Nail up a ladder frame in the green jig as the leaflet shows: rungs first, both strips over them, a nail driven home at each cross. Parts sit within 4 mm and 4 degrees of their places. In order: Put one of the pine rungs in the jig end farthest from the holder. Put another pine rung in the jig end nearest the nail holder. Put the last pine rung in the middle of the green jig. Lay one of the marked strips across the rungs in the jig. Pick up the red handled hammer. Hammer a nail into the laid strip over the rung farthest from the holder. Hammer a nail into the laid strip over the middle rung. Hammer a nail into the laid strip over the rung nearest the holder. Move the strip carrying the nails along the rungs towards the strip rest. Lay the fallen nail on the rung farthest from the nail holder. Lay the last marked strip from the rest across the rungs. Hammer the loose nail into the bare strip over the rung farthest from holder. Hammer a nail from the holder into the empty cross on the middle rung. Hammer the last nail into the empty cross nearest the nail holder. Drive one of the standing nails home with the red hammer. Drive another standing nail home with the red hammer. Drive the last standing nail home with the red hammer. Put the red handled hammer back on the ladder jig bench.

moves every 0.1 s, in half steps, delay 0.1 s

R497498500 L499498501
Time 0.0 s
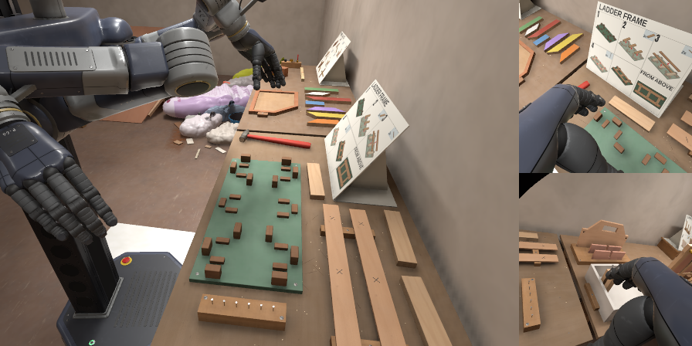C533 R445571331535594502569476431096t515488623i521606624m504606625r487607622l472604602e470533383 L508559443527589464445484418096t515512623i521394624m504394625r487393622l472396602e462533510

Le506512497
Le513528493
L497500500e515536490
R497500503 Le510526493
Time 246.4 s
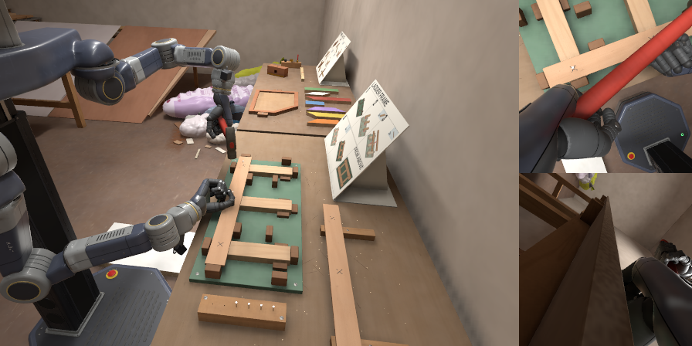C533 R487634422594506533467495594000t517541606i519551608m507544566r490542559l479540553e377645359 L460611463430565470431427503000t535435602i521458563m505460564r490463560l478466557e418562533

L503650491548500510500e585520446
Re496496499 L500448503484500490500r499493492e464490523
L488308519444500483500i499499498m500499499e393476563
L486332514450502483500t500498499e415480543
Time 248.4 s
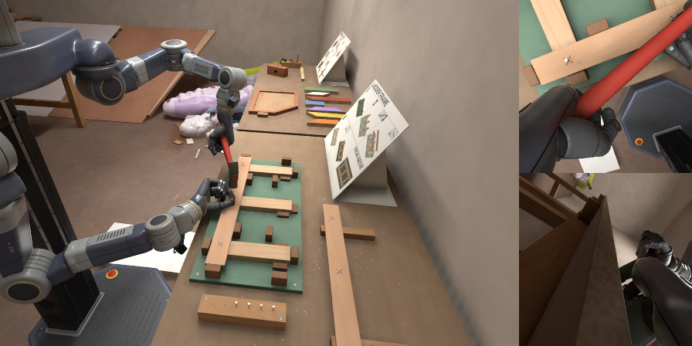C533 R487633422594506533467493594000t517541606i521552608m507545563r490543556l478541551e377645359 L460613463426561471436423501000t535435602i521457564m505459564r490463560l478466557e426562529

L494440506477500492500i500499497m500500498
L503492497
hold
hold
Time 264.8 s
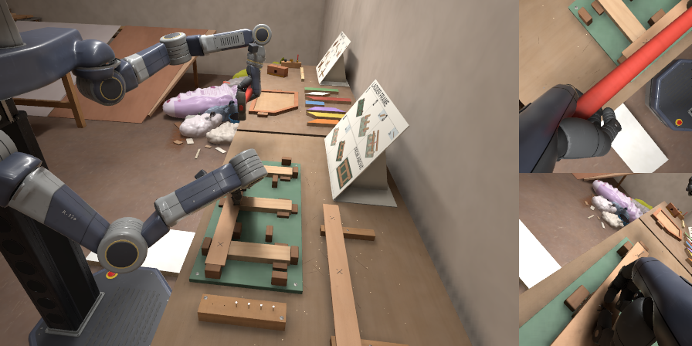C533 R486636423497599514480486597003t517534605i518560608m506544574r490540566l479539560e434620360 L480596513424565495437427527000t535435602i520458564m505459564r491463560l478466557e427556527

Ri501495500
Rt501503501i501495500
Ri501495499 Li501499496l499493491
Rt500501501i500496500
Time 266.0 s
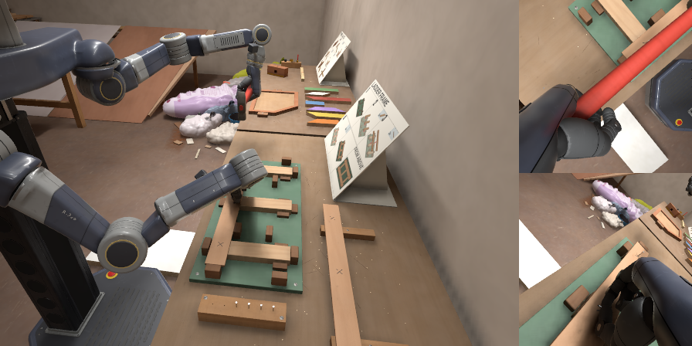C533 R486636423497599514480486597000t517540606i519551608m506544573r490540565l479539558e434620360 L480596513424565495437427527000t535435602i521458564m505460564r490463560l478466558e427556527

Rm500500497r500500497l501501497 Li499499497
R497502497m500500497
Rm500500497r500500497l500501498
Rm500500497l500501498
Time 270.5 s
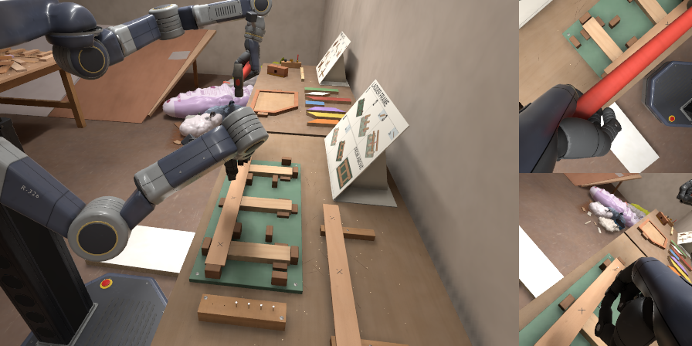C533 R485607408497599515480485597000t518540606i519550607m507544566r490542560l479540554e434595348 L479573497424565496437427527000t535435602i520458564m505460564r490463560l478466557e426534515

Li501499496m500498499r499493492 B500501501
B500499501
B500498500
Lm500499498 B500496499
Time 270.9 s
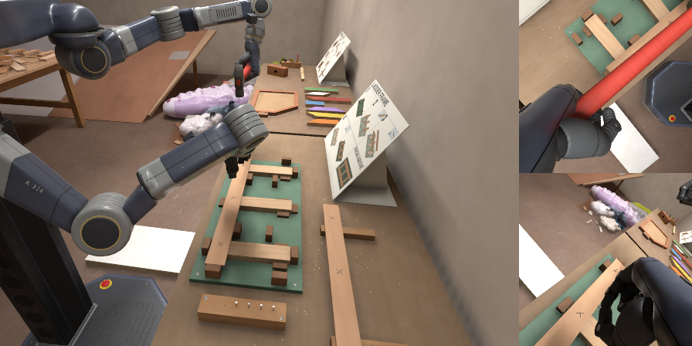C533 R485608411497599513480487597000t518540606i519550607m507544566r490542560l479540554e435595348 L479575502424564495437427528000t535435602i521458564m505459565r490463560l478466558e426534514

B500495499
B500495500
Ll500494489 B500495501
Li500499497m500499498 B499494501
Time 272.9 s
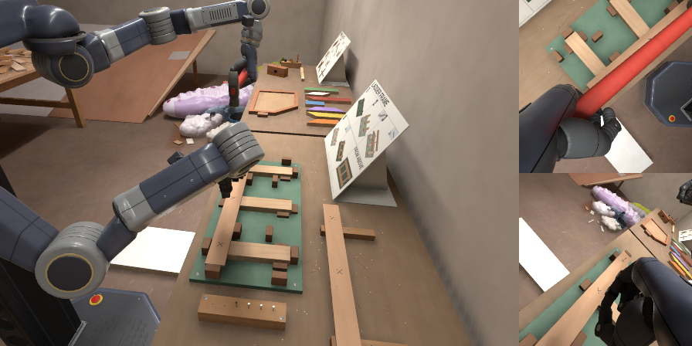C533 R483607391497599514480486597000t518540606i519550607m507544566r490542560l479540554e433595329 L477574481424565496437427527000t535435602i521458564m505460564r490463560l478466557e424534496

Li500498497 B500490500
B500490500
Ll499493491 B500490500
B500490500
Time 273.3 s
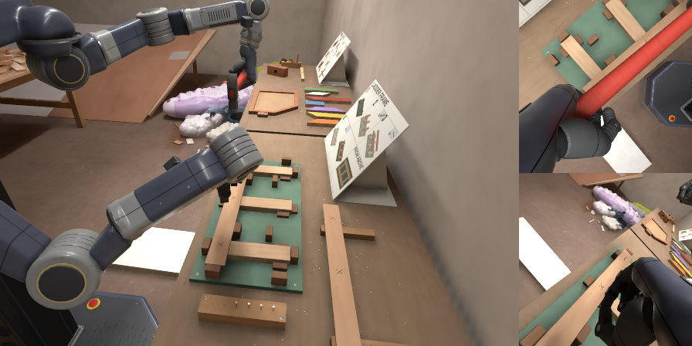C533 R482607387497599514480486597000t518540606i519550607m507544566r490542560l479540554e432595325 L477574477424565495437427527000t535435602i521458564m505460564r491463560l478466557e424534492

B500491500
B500492500
Ll500493490 B500492500
Lr499494491 B500493500
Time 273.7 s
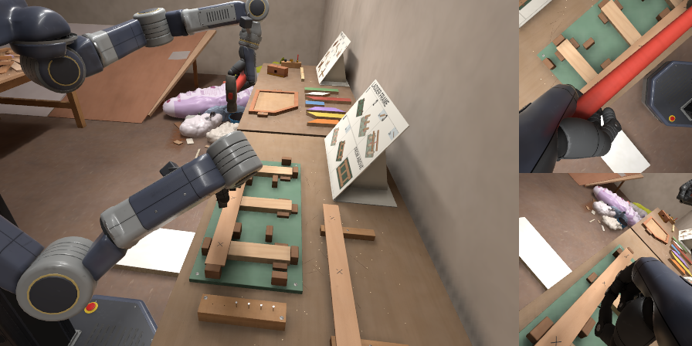C533 R482607383497599514480486597000t518540606i519550607m507544566r490542560l479540554e432595321 L476574473424565496437427527000t535435602i521458564m505460564r491463560l478466558e424534488

B500493500
Li499499496 B500494500
Lm500498498 B500494500
B500495500
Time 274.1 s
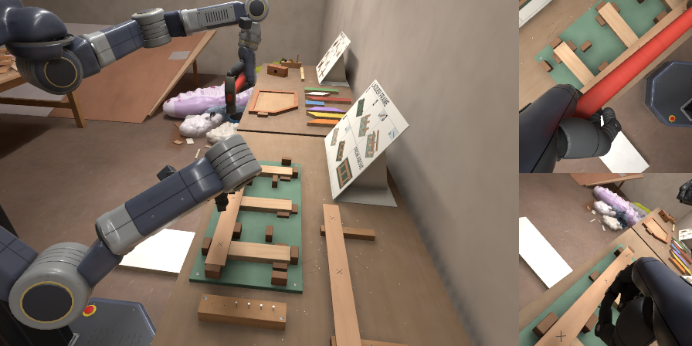C533 R482607380497599514480486597000t518540606i519550607m507544566r490542560l479540554e432595318 L476574470424565496437427527000t535435602i520458564m505460564r490463560l478466557e423534485

B500496500
Li500499496 B500497500
B500497500
hold
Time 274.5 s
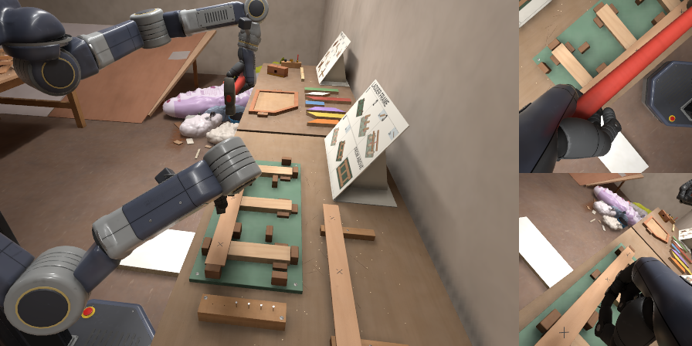C533 R481607378497599514480486597000t518540606i519550607m507544566r490542560l479540554e431595316 L476574468424565496437427527000t535435602i520458564m505460564r490463560l478466557e423534483

B500499500
Li501499496
Lr499493492
hold
Lm500499498
hold
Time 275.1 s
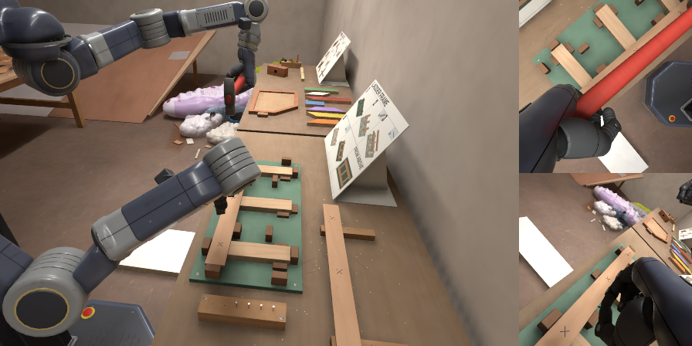C533 R481607378497599514480486597000t518540606i519550607m507544566r490542560l479540554e431595315 L476574468424565496437427527000t535435602i521458564m505460564r490463560l478466557e423534482

hold
R496502507503500491500 L497498497500500500500
R495506517504500482500
R492510526505502474500 Li500499497
R492512531508502469500
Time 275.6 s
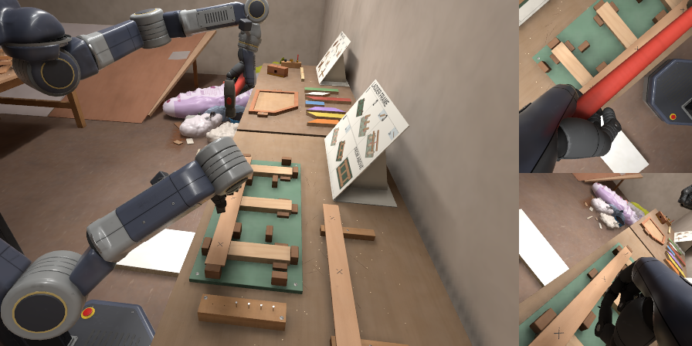C533 R482608381506599515479486597000t518540606i519550607m507544566r490542560l479540554e430597315 L476574468423564497437427526000t535435602i521458564m505460564r490463560l478466557e423534482

R492514534509500467500
R494512536509500467500
R494512536511502466500 Li499499497
R494514533511502466500
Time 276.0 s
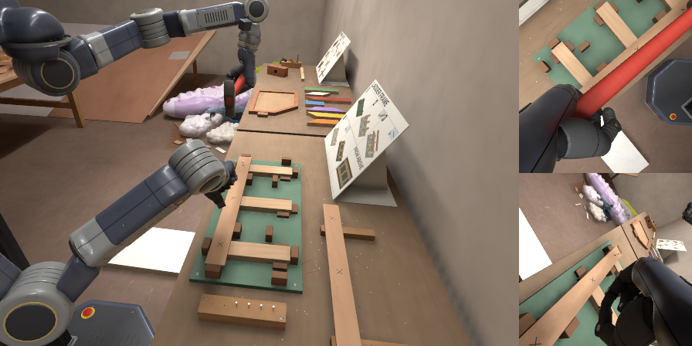C533 R482611389530593521476486596000t518540606i519550607m507544566r490542560l479540554e423604316 L476574468423564497437427526000t535435602i521458564m505460564r490463560l478466557e423534482

R494514533509502467500r499500499l500500499
R492514534509502467500m500501499
R492516534508500466500t500504498
R495516534508500466500 Li500499496
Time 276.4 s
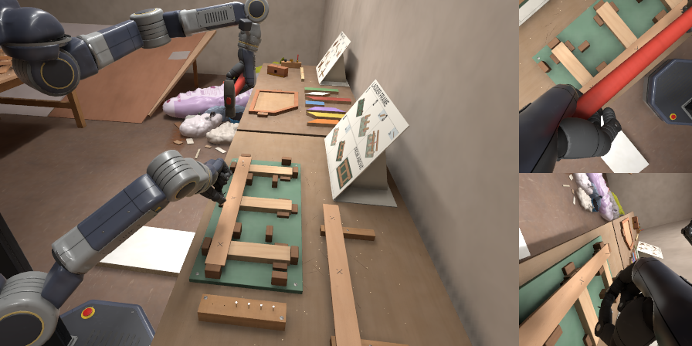C533 R482614397553581526474486595000t518540606i519550607m507544566r490542559l479540553e414611316 L476574468423564497437427526000t535435602i520458564m505460564r490463560l478466557e423534482

R495514534511502466500
R492514534511502466500 Li501499496
R494516533509502467500m500500501
R495516534509502467500 L496500499
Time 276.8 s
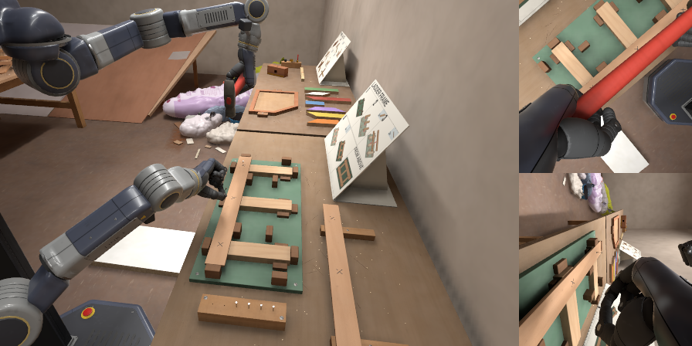C533 R482617405572563530471487595000t517540606i519550607m507545565r490542559l478540553e405616317 L476574468423564497437427526000t535435602i521458564m505460564r490463560l478466557e423534482

R497516535508500466500 L493516499e493504504
R495516534509500464500l500500501 L487536499e489504509
R495518534509502467500r500500501 L483556500e483520515
R497518533509502470500 L482570502e478536517
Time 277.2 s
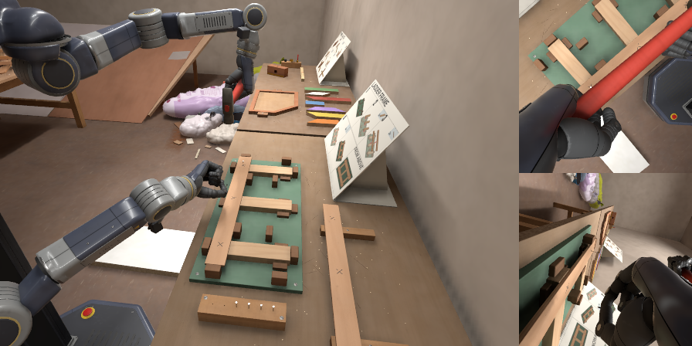C533 R482621414585540533469489594000t517541606i520550607m507544566r490542559l478540554e398619317 L474580468423564497438426526000t535435602i521458564m505460564r490463560l478466557e422534483

R499518527508500472500 L482572502e482540516
R502520518505500477500 L483564500e489536512
R505514513505500483500 L487546499e489528509
R504512510505500486500 L490530499i500499497r500493491e494518506
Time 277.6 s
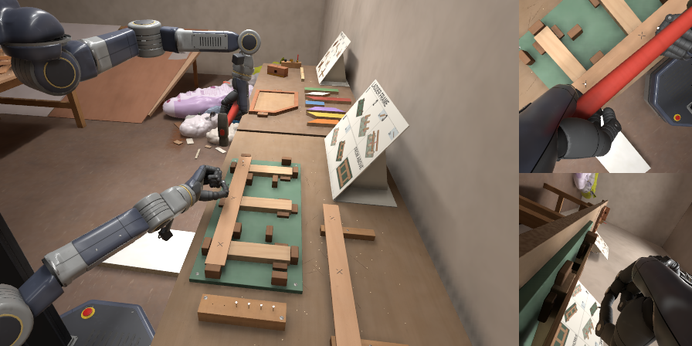C533 R483625420592522534468491594000t517541606i520550607m507544566r490542560l478540554e398618316 L471596469423564497438426526000t535435602i521458564m505460564r490463560l478466557e418541486

R504512510505500489500 L493512499
R504518504504500490500e581454473
R507522498501502490500e568456484 L499496499
R506520503501502490500e550466500 Li499498497
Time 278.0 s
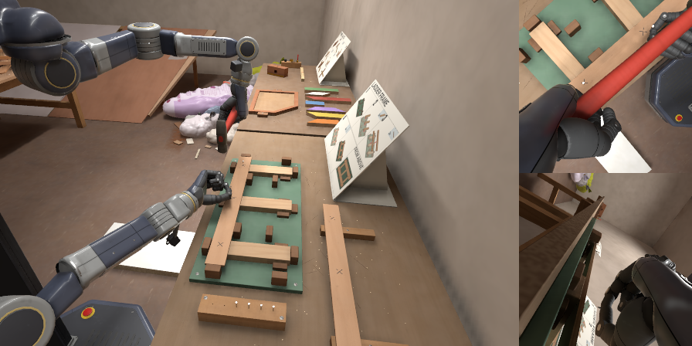C533 R485628421593513533467491594000t517541606i520550607m507544566r490542560l478540554e412611310 L470599469423564497437426526000t535435602i521458564m505460564r491463560l478466557e417543487

R504516507501500490500
R502512507501500490500m500499501
Li500499496
R496500502501498499500
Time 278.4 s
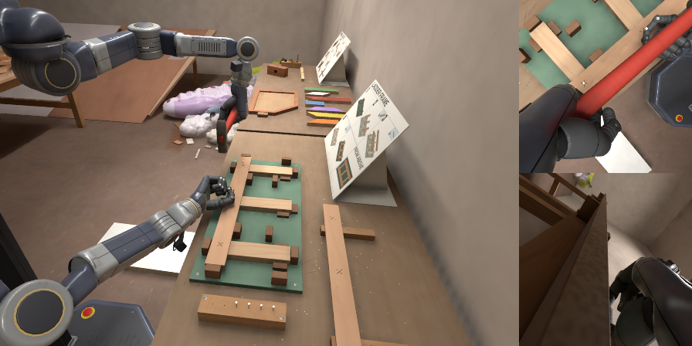C533 R487631422594506533468493594000t517540606i520549607m507544567r490542560l478540554e420606311 L470599469423564497437427526000t535435602i520458564m505460564r491463560l478466557e417543487

hold
R497498497 Lr499493492
hold
Rt504503499 Li501499496
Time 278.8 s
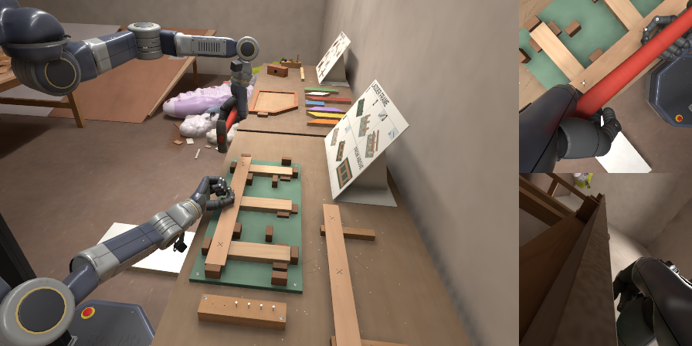C533 R487631422594505534467492594000t517540606i520549607m507543567r490542560l478540554e421606311 L470599469423564497437427526000t535435602i520458564m505460564r490463560l478466557e417543487

Ri500498499
hold
Rt504503498
hold
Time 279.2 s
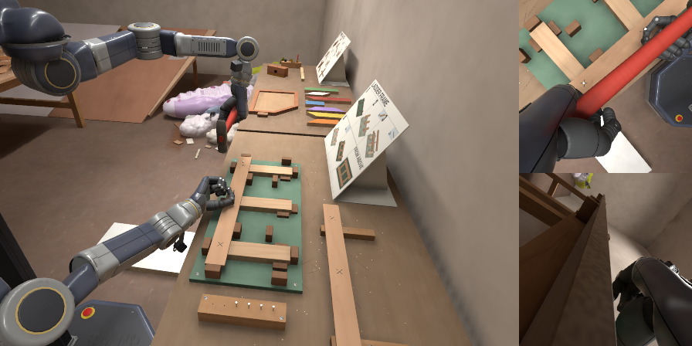C533 R486631422594505534467492594000t520540607i519550607m507543567r490542560l478540554e421606311 L470599469423564497437427526000t535435602i521458564m505460564r490463560l478466557e417543487

Rt504504498
Rt504504498
hold
hold
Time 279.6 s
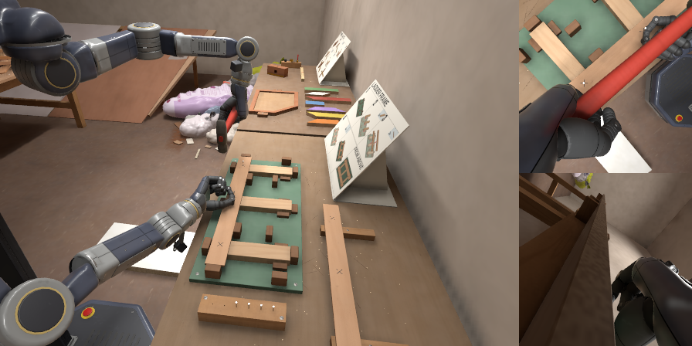C533 R486631422594505534467492594000t522539607i519550607m507543567r490542560l478540554e421606311 L470599469423564497437427526000t535435602i521458564m505460564r490463560l478466557e417543487

Li500499496
Rt503504498
hold
hold
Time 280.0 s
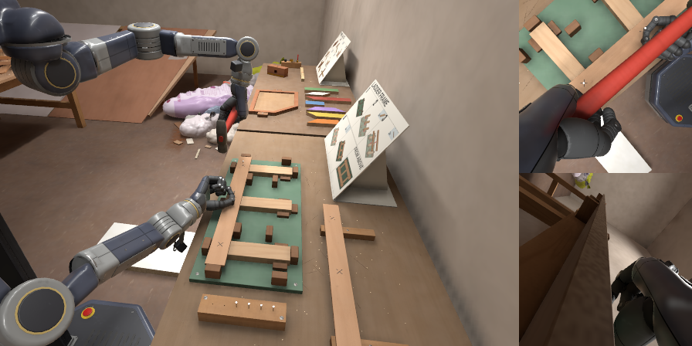C533 R486631422594505534467492594000t522539607i519550607m507543567r490542560l478540554e421606311 L470599469423564497437427526000t535435602i521458564m505460564r490463560l478466557e417543487

Li499498497
R497502497497500500500t504502499
R496504496
R494506494497502500500
Li500499496r499494491
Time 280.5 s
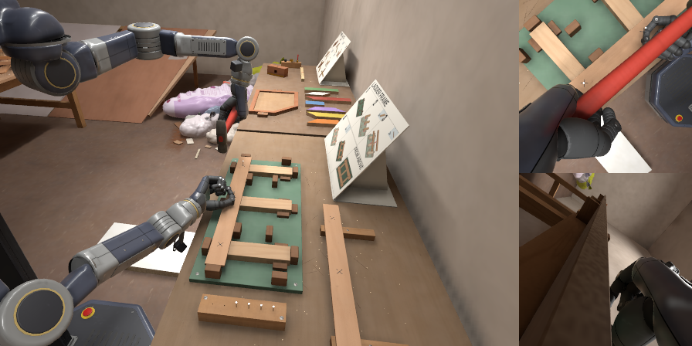C533 R486631422594505533467494594000t522539607i519550607m507543567r490542560l478540554e420606310 L470599469423564497437427526000t535435602i520458564m505460564r490463560l478466557e417543487

R494508497496500502500
R496510496t504501499 Li501499496
R496510496497500500500t504501499
R496510496497500500500t504501499
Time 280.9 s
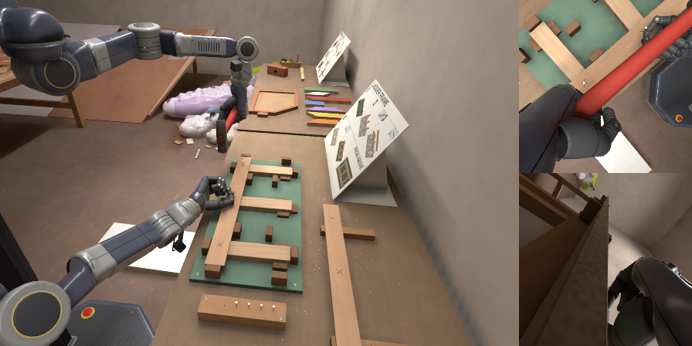C533 R486631422594506533467496594000t521539607i519550607m507543567r490542560l478540554e419607311 L470599469423564497437427526000t535435602i521458564m505460564r490463560l478466557e417543487

R496510496496500502500
Rt504502499
Rt504501500
hold
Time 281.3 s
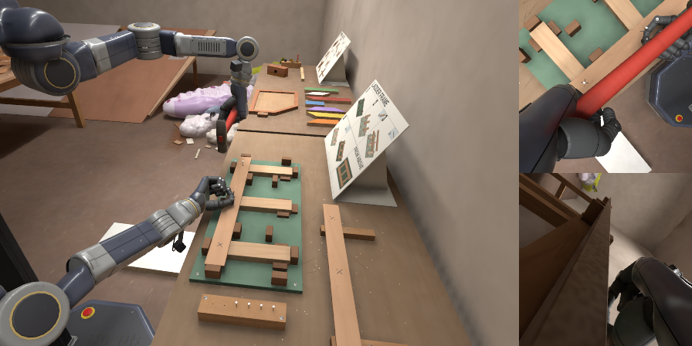C533 R486632422594506533467497595000t521539607i519550607m507543567r490542560l478540554e419607311 L470599469423564497437427526000t535435602i521458564m505460564r490463560l478466557e417544487

hold
R497504497500500500500
R499498499501502499500 Lr499493492
R499496499508502494500t504500500
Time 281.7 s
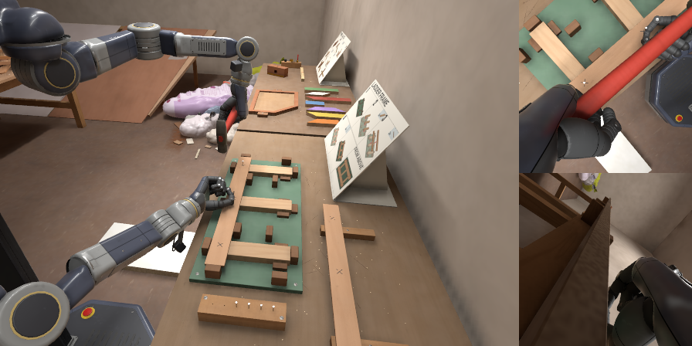C533 R486632422594506533468497595000t521539607i519550607m507543567r490542560l478540554e419607311 L470599469423564497437427526000t535435602i521458564m505460564r490463560l478466557e417544487

R496498499517500488500 Ll499493490
R496498499521500484500t503501500
R497500500518500484500 Li500499496
R497500500512500490500t503501499
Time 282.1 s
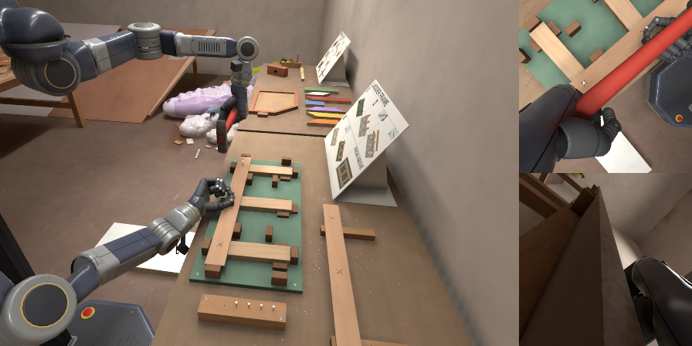C533 R486631422595494532468489594000t523538607i520549607m507543567r490542560l478540554e420606312 L470599469423564497437427526000t535435602i521458564m505460564r490463560l478466557e417543487

Rt503501499
hold
Rt503501500 Lm500499497
Ll500493490
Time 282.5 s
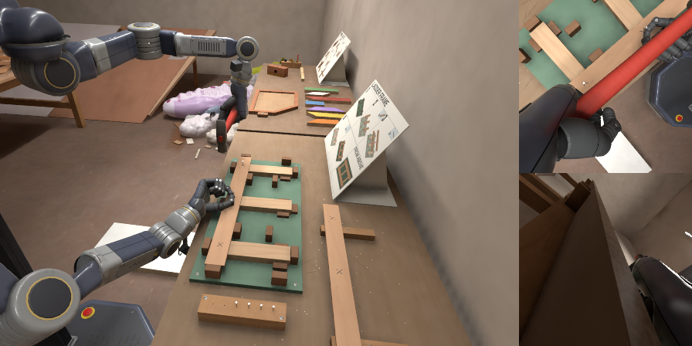C533 R486630422594490532467487594000t524537607i520549607m507543567r490542560l478540554e421606314 L470599469423564497437427526000t535435602i521458564m505460564r490463560l478466557e417543487

Rt503501500 Lr500493492
Lm500499498
R497502497499500501500t503501499 L508496494494500500500
R497500500493500504500 L522494491492500503500
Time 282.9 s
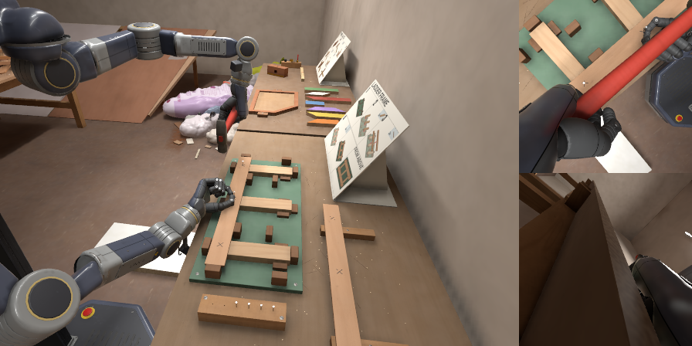C533 R486630423594490532467487594000t524537608i520549607m507543567r490542560l478540554e421606314 L470599469423564497437426526000t535435602i521458564m505460564r490463560l478466557e417543487

R497502500494500503500t503501499 L529492489492500503500
R497504497t503501500 L525492491
R497508497 L513494493494500500500
R496510499t503500500 Li499498497
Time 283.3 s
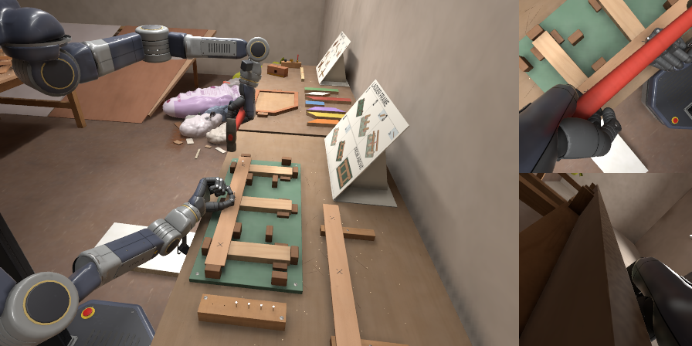C533 R486630423594493532467490594000t525537607i520549606m507543567r490542560l478540554e421606313 L476598468422562495439426528000t535435602i521458564m505460564r490463560l478466557e423544483

R496510499 L499496499
hold
Lr499494491
Li500499496m500498498
Rt504500500
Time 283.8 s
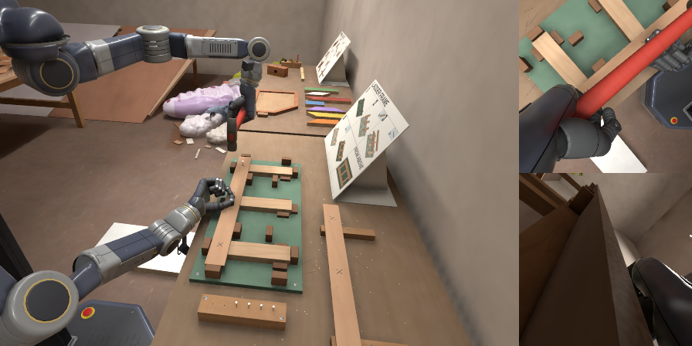C533 R486631423594492532467490594000t523536607i520549606m507543567r490542560l478540554e421606314 L476598467421562495440425528000t535435602i520458564m505460564r490463560l478466557e424545483

Li501499496
L499502499499500499500
L501600496534498496500e507526498
L503732491576498493500r499493492e532564478
Re506494503 L500614494535502495500e515532490
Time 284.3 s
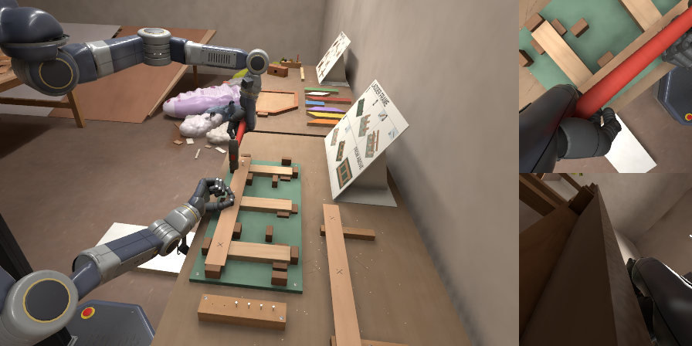C533 R486631423594492532468490594000t523536608i520549606m507543567r490542560l478540554e421606314 L477614468422563506438422512000t535435602i521458563m505460564r490463560l478466557e425546483

Re504494501 L502360504450502500500i500498497e481462515
L497300514435500499500m500499498r499493492e479444516
L494396500462504497500e490478504
L497478497
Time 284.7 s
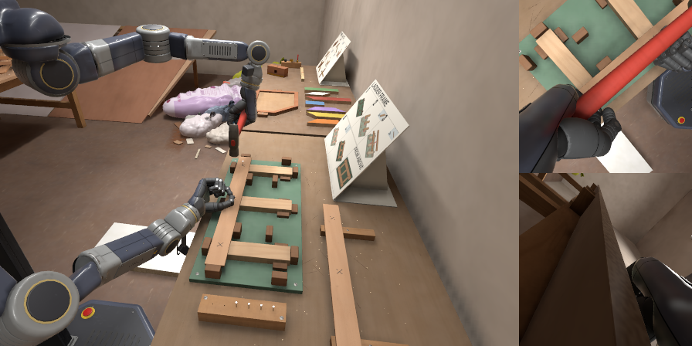C533 R486631423595493532468490594000t524536608i520549606m507543567r490542560l478540554e421606314 L477599468423563496438426527000t535435602i521458563m505459564r490463560l478466557e424544483

Lm500500498
hold
hold
hold
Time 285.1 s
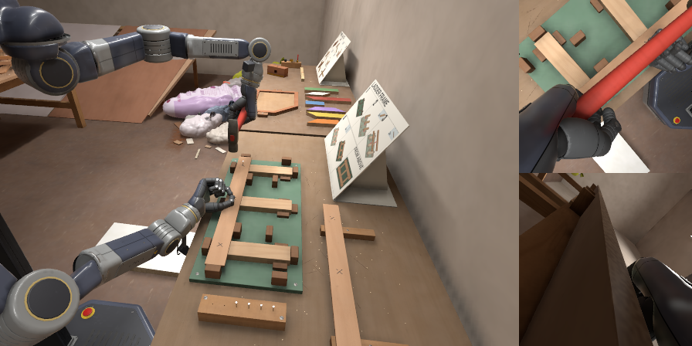C533 R486631423595493532468490594000t524536608i520549606m507543567r490542560l478540554e421605314 L477599468422562496439426528000t535435602i521458564m505459564r490463560l478466557e425544483

Re490512502
Re476522502 Li500499497
Re469524506 Lm500500497
Re469520509
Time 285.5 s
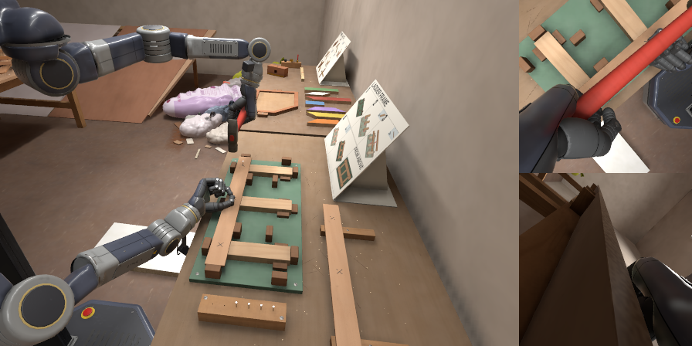C533 R486631423595493532468490594000t524536608i520549606m507543567r490542560l478540554e418608314 L477599468422562496439426528000t535435602i521458564m505459564r490463560l478466557e425544483

Re472518509
Re473518511
R496502496t494499499i498510502m500500503r500500502l500500502e473516508 Lr500493492
R491488495500500503500t493499498e474514498
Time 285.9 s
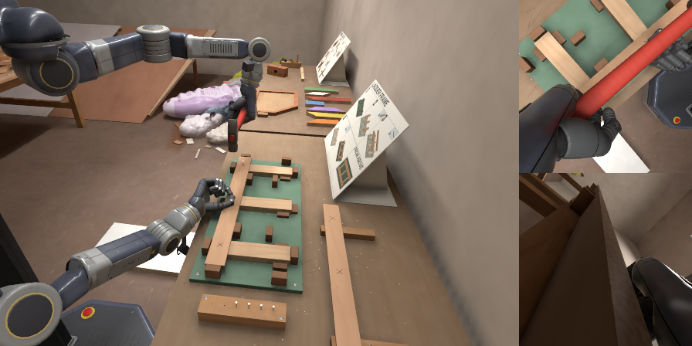C533 R486631423595493532468490594000t524536608i520549606m507543567r490542560l478540554e411612315 L477599468422562496439426528000t535435602i521458564m505460564r490463560l478466557e425544483

R490472493496500507500t493499498i499508501r500500502e476514491
R488462492492502514500t497500499m499500502r500500502l500500502e469516492 Ll500493490
R486460492488504522500t500500501m499500502r500500502e458518507 Lm500499498
R486458492485504524500t501500501m500500502r500500502e447520527 Lr499493492
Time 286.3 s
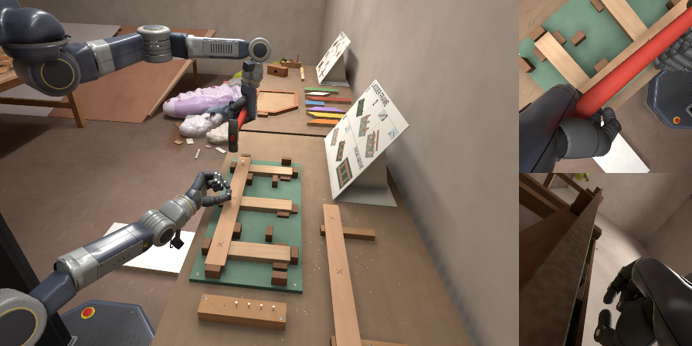C533 R484626422595503531470492595001t516535606i518559608m506543571r490541563l478540557e405616314 L477599468422562496439426528000t535435602i521458564m505460564r490463560l478466557e425544483

R486458489485504524500m500500502r500500502l501500501e447518538
R488462480485506527500m500500502e464510538
R494468466485508527500m500500502r500499501e481504526
R501480435489510520500l500499501
